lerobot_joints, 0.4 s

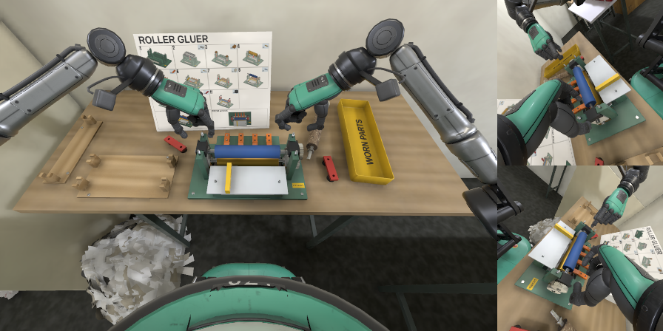R joints 51 42 -36 104 89 -89 -43, 451 -121 957, -2 0 -100, 1 100 0, 23, tips 17 20 106, 16 74 107, 6 44 74, -10 39 65, -22 39 60. L joints 61 54 -52 106 99 -75 -46, 446 130 951, 0 -2 -100, -1 100 -2, 32, tips 14 -14 124, 15 -79 125, 6 -44 74, -10 -40 65, -22 -40 58. Torso joints 259. Base. Head 0 50. Camera 122 0 1299, 55 0 -83, 0 -100 0
{"right_j1.pos": 50.8, "right_j2.pos": 41.8, "right_j3.pos": -36.0, "right_j4.pos": 104.2, "right_j5.pos": 88.6, "right_j6.pos": -88.9, "right_j7.pos": -43.1, "right_grip.pos": 24, "right_thumb_x.pos": 16.6, "right_thumb_y.pos": 20.3, "right_thumb_z.pos": 106.3, "right_index_x.pos": 16.4, "right_index_y.pos": 73.8, "right_index_z.pos": 107.5, "right_middle_x.pos": 6.0, "right_middle_y.pos": 43.8, "right_middle_z.pos": 74.0, "right_ring_x.pos": -9.8, "right_ring_y.pos": 39.2, "right_ring_z.pos": 64.8, "right_little_x.pos": -21.6, "right_little_y.pos": 39.3, "right_little_z.pos": 59.5, "left_j1.pos": 60.6, "left_j2.pos": 53.6, "left_j3.pos": -52.2, "left_j4.pos": 106.4, "left_j5.pos": 99.4, "left_j6.pos": -75.2, "left_j7.pos": -46.0, "left_grip.pos": 34, "left_thumb_x.pos": 14.5, "left_thumb_y.pos": -13.9, "left_thumb_z.pos": 124.2, "left_index_x.pos": 14.9, "left_index_y.pos": -78.9, "left_index_z.pos": 125.5, "left_middle_x.pos": 6.3, "left_middle_y.pos": -43.8, "left_middle_z.pos": 73.8, "left_ring_x.pos": -10.0, "left_ring_y.pos": -40.1, "left_ring_z.pos": 64.8, "left_little_x.pos": -21.7, "left_little_y.pos": -39.7, "left_little_z.pos": 58.4, "t1.pos": 258.6, "forward.pos": 0.0, "left.pos": 0.0, "turn_left.pos": 0.0, "pan.pos": 0.1, "tilt.pos": 50.3}

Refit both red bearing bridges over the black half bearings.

{"right_j1.pos": 50.7, "right_j2.pos": 41.7, "right_j3.pos": -36.0, "right_j4.pos": 104.1, "right_j5.pos": 88.6, "right_j6.pos": -88.9, "right_j7.pos": -43.1, "right_grip.pos": 68, "right_thumb_x.pos": 17.1, "right_thumb_y.pos": -10.8, "right_thumb_z.pos": 123.6, "right_index_x.pos": 15.1, "right_index_y.pos": 104.9, "right_index_z.pos": 124.0, "right_middle_x.pos": 6.0, "right_middle_y.pos": 43.9, "right_middle_z.pos": 73.4, "right_ring_x.pos": -9.8, "right_ring_y.pos": 40.2, "right_ring_z.pos": 65.9, "right_little_x.pos": -21.4, "right_little_y.pos": 38.6, "right_little_z.pos": 58.9, "left_j1.pos": 60.5, "left_j2.pos": 53.6, "left_j3.pos": -52.3, "left_j4.pos": 106.3, "left_j5.pos": 99.4, "left_j6.pos": -75.2, "left_j7.pos": -46.0, "left_grip.pos": 34, "left_thumb_x.pos": 14.6, "left_thumb_y.pos": -13.9, "left_thumb_z.pos": 124.3, "left_index_x.pos": 14.9, "left_index_y.pos": -79.1, "left_index_z.pos": 125.5, "left_middle_x.pos": 6.3, "left_middle_y.pos": -43.8, "left_middle_z.pos": 73.9, "left_ring_x.pos": -10.0, "left_ring_y.pos": -40.1, "left_ring_z.pos": 65.7, "left_little_x.pos": -21.3, "left_little_y.pos": -38.7, "left_little_z.pos": 59.8, "t1.pos": 258.7, "forward.pos": -0.1, "left.pos": 0.0, "turn_left.pos": 0.0, "pan.pos": 0.2, "tilt.pos": 50.3}
